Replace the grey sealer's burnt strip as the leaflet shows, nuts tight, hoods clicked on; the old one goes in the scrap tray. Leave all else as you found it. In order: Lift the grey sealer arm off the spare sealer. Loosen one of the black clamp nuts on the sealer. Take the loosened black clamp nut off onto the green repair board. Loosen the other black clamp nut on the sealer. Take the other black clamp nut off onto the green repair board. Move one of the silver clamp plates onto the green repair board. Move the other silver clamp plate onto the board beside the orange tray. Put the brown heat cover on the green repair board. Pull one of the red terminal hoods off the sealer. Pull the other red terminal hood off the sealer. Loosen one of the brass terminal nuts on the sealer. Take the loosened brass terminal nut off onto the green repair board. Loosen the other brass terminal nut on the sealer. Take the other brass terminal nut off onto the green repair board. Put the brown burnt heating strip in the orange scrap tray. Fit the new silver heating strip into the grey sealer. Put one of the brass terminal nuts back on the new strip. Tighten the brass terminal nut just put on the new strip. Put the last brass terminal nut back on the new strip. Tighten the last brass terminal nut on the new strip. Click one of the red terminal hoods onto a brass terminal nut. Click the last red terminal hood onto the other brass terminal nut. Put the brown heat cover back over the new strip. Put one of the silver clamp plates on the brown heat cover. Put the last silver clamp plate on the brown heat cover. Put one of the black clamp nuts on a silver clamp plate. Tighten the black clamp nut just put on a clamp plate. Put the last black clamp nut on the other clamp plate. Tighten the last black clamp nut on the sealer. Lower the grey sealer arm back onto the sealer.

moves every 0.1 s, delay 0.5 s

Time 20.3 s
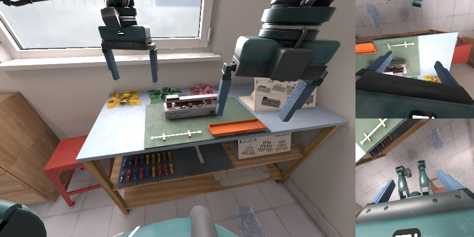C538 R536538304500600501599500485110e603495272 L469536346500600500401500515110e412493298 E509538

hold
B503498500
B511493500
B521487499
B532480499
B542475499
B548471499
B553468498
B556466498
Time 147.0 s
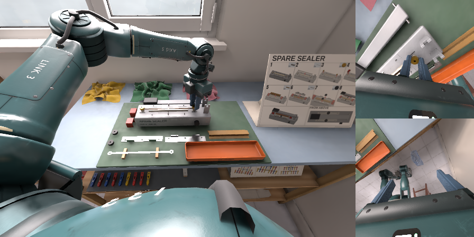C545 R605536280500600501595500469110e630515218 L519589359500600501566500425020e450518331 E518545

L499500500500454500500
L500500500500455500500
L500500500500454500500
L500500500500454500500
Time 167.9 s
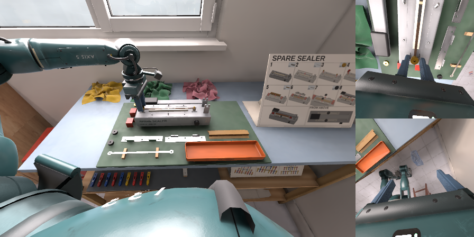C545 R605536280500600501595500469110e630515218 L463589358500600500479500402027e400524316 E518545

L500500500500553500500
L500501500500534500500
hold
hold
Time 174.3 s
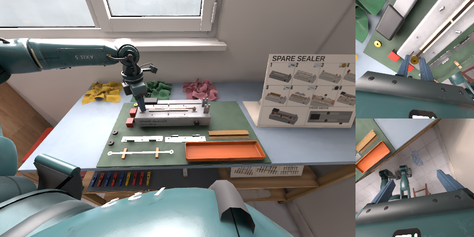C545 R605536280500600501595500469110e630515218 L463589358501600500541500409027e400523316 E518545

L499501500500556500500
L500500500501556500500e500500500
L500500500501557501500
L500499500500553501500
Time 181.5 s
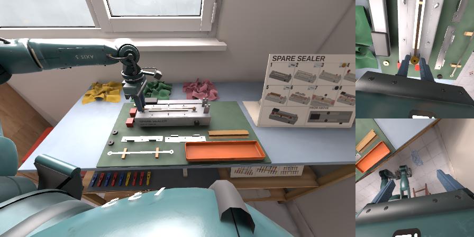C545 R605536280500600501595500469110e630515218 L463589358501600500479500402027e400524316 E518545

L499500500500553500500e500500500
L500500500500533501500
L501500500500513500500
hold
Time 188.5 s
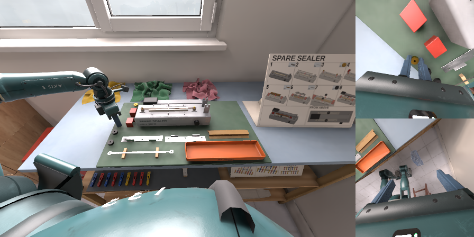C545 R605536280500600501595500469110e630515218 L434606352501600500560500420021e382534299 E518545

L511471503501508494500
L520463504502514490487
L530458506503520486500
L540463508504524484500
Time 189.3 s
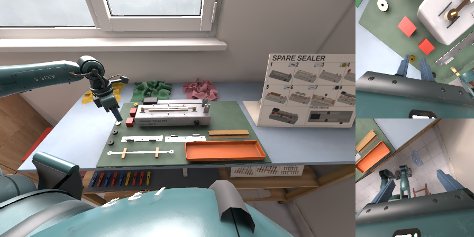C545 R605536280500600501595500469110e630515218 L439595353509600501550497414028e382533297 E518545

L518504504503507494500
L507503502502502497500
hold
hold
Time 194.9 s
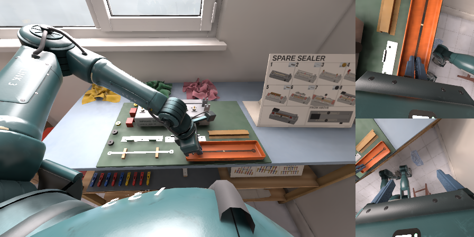C545 R605536280500600501595500469110e630515218 L521605315543590501502500400005e431524331 E518545

hold
L500499499
L500494499
L500485500
L499475501
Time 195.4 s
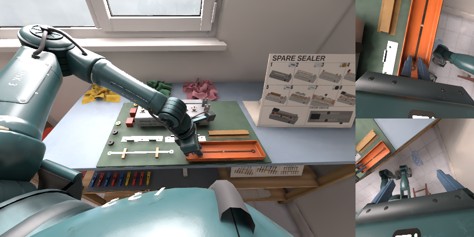C545 R605536280500600501595500469110e630515218 L521605315543590501502500400016e431524331 E518545

L493469500500500502500
L483468499500500505500e486476489
L470475499500500509500
L456485499500500512500
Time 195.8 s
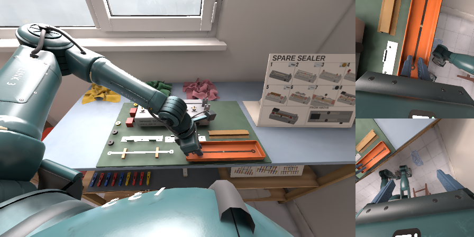C545 R605536280500600501595500469110e630515218 L521603315543590501502500400016e430523330 E518545

L448495498499500513500
L444501498499500514500
L445508498499500515500e472500485
L447515498499500515500e477502487
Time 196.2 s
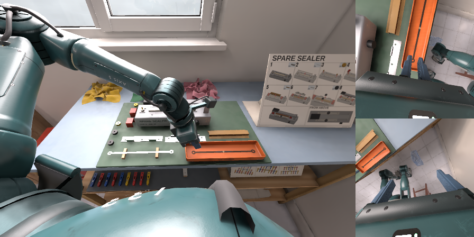C545 R605536280500600501595500469110e630515218 L516591315539592501502500400016e426517327 E518545

L454520499500500514500
L462523499500500511500e485515495
L474519500500500508500e489519499
L487512500
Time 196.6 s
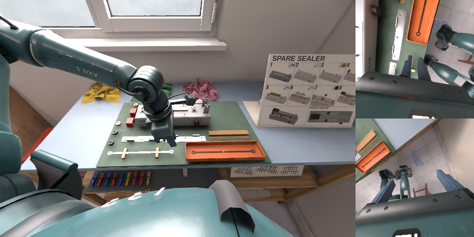C545 R605536280500600501595500469110e630515218 L494589315521598500502500400016e412514321 E518545

L495506500500500502500
hold
hold
hold
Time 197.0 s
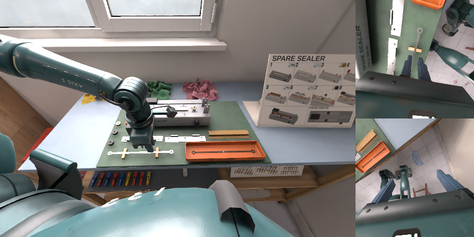C545 R605536280500600501595500469110e630515218 L476597314504600500502500400016e404517317 E518545

hold
hold
hold
hold
L500503501
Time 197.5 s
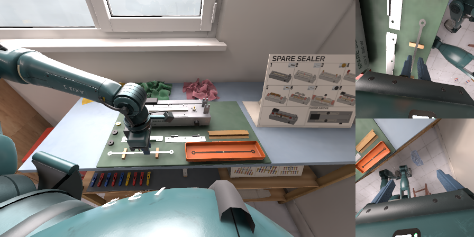C545 R605536280500600501595500469110e630515218 L474600314501600500502500400016e402521317 E518545

L500507501
L500511500500499500500
L500513500
L500510501
L500506501e499507501
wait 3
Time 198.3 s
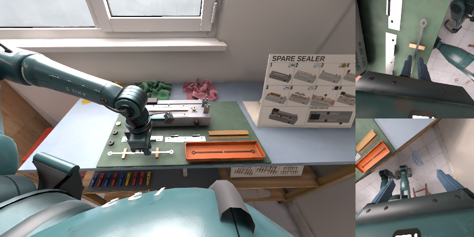C545 R605536280500600501595500469110e630515218 L474603314501600500503500400016e403522318 E518545

L500500499500500500484
hold
hold
hold
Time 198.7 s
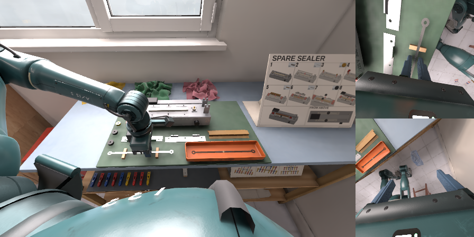C545 R605536280500600501595500469110e630515218 L474605315501600500503500400016e403524318 E518545

hold
hold
hold
hold
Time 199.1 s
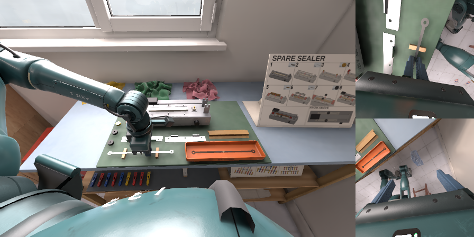C545 R605536280500600501595500469110e630515218 L474605314501600500503500400006e403524318 E518545

L501496502
L502489505
L506477512
L510468520
L516464529
L520466537
L524475544e525486511
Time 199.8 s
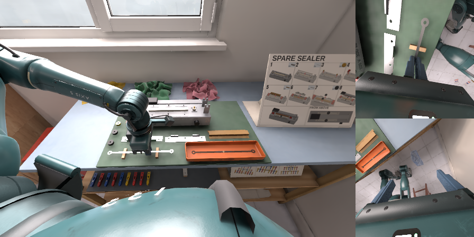C545 R605536280500600501595500469110e630515218 L474604315501600500503500400005e403524318 E518545

L525486549e531490514
L527494552
L528498553
L524502547
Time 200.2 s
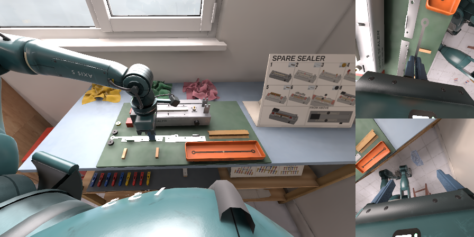C545 R605536280500600501595500469110e630515218 L479591325501600500503500400005e405519318 E518545

L519504537
L512504523
L505504511
hold
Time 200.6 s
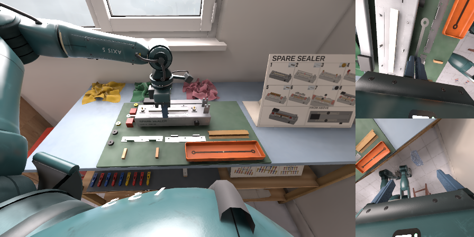C545 R605536280500600501595500469110e630515218 L491585345501600499503499400005e417515324 E518545

hold
hold
hold
L500500500
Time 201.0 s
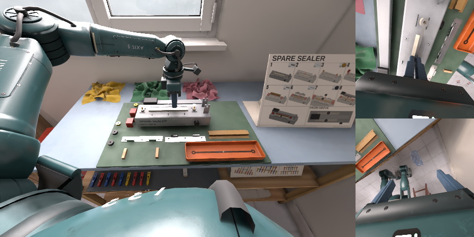C545 R605536280500600501595500469110e630515218 L498586359501600499503499400005e429517329 E518545

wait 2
L501501500
L501502499
L501504499
L500505499
L500506500
L500506500
L500505500
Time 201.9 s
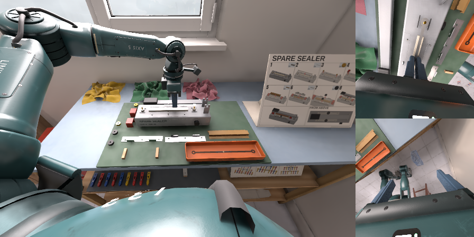C545 R605536280500600501595500469110e630515218 L498587359501600500503500400005e429518329 E518545

L500504500
L500504500
hold
L500500500
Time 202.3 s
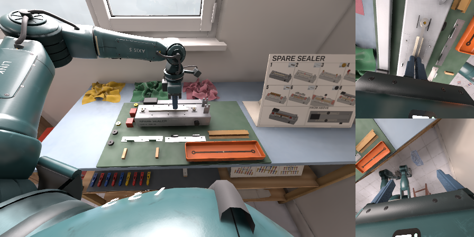C545 R605536280500600501595500469110e630515218 L498589359501600500503500400005e430519329 E518545

hold
hold
hold
hold
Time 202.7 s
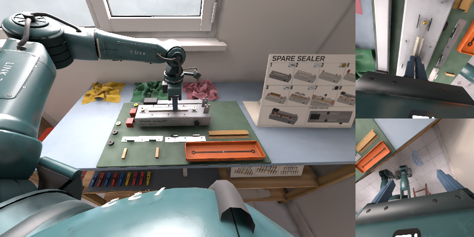C545 R605536280500600501595500469110e630515218 L498590359501600500503500400005e430519330 E518545

hold
L500500500500500500511
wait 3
L499498500
L496494499500498500500
L487490498501493500512
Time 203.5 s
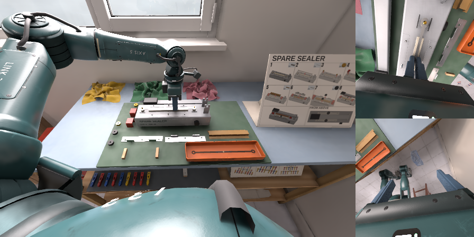C545 R605536280500600501595500469110e630515218 L498590359501600500503500400009e430519329 E518545

L473487497500487500500
L459489495500482500500
L449493494500478500500
L443498493499475501500
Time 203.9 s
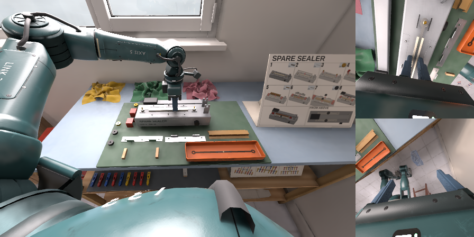C545 R605536280500600501595500469110e630515218 L498590359501600500503500400016e429519329 E518545

L441500493499475501500e455505474
L441501493499475500500e456506470
L442504493500475500500e459512469
L445511493499475501500
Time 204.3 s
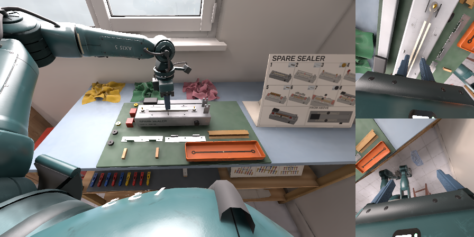C545 R605536280500600501595500469110e630515218 L487585357501600500520500402028e419517326 E518545

L448520494499475501500
L456527495500478501500
L465529496500481501500
L475524497500486500500
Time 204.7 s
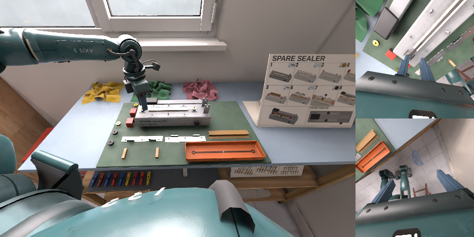C545 R605536280500600501595500469110e630515218 L463585355500600500554500416028e399520314 E518545

L487515499500493500500
L495508499500497501500
hold
L500500500500500500500
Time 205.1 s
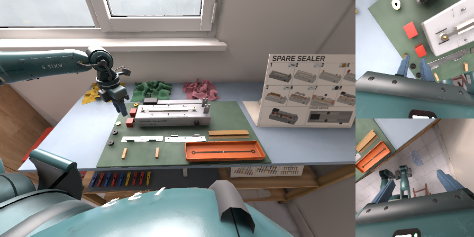C545 R605536280500600501595500469110e630515218 L441592352500600500580500440028e385528302 E518545

hold
hold
hold
hold
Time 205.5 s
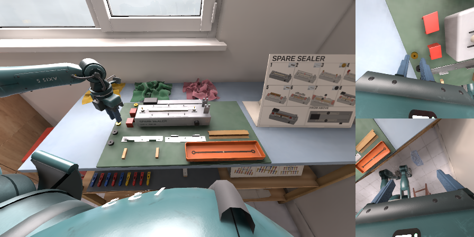C545 R605536280500600501595500469110e630515218 L434600351500600500588500452028e382532298 E518545

hold
L500504501
L500508501
L500513500
L500515500
L500512500
L500507500
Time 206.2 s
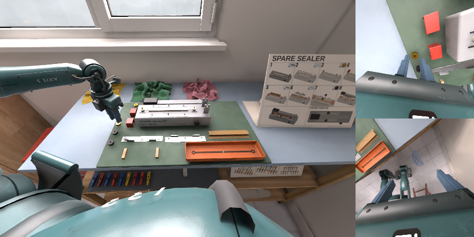C545 R605536280500600501595500469110e630515218 L434600351500600500588500452028e382532298 E518545

hold
hold
L500500500500500500472
hold
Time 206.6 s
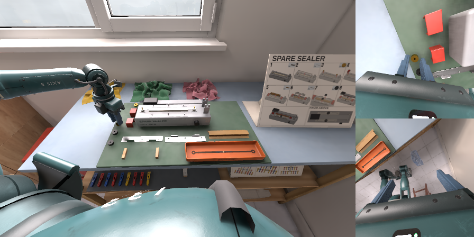C545 R605536280500600501595500469110e630515218 L434605352500600500588500452028e383533299 E518545

hold
hold
hold
hold
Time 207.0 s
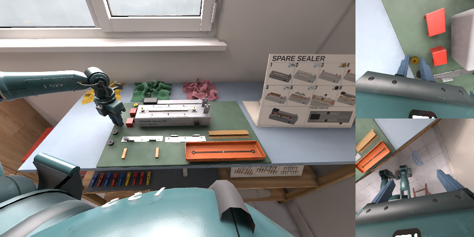C545 R605536280500600501595500469110e630515218 L434606352499600500588500452028e383533299 E518545

L500495500
L500489500500498500500
L504481501500490500500
L508474502500479500500
L514472503500465500500
L517472504500453500500
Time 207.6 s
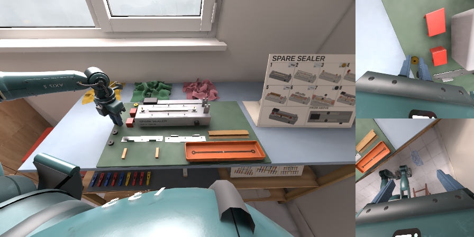C545 R605536280500600501595500469110e630515218 L434606352499600500588500452020e383533299 E518545

L520474504500446500500
L522476505500443500500
L525481505500442500500e516485516
L527487506500443500500e518485517
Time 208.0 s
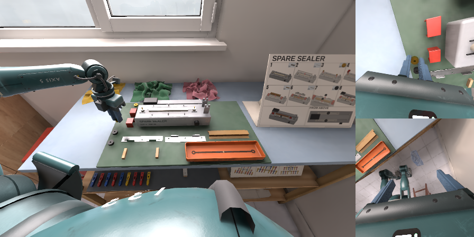C545 R605536280500600501595500469110e630515218 L435599352500600500594500466020e383532299 E518545

L530493507500442500500e522484519
L531498507500444500500
L528501506500451500500
L523503505500460499500
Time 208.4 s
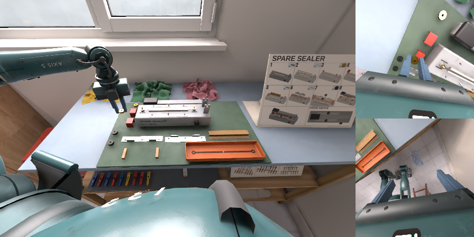C545 R605536280500600501595500469110e630515218 L445587354500600500587500549020e389526306 E518545

L514504503500475499500
L506503501500488500500
L502502500
hold
